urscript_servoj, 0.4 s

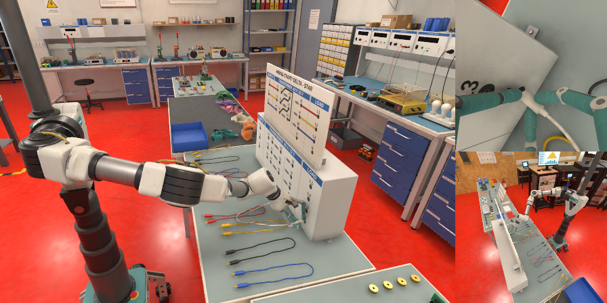R joints 87 32 -121 76 50 -38 -102, 831 -237 854, 60 -4 -80, -80 5 -60, 16, tips 0 -20 200, 10 5 197, -11 6 197. Torso joints 398. Base. Camera 334 -926 1619, 24 85 -48, 96 -28 -1
servoj([1.5112, 0.5654, -2.1199, 1.3203, 0.8674, -0.6652, -1.7769])
rq_move(231)
set_thumb([0.000, -0.020, 0.200])
set_index([0.010, 0.005, 0.197])
set_middle([-0.011, 0.006, 0.197])
set_torso([0.398])
set_base([0.000, 0.000, 0.0000])

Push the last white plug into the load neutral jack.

servoj([1.2633, 0.6675, -1.9501, 1.3504, 0.0488, -0.6922, -1.2800])
rq_move(255)
set_thumb([0.000, -0.006, 0.195])
set_index([0.000, 0.000, 0.193])
set_middle([0.000, 0.000, 0.193])
set_base([0.000, 0.000, -0.0001])
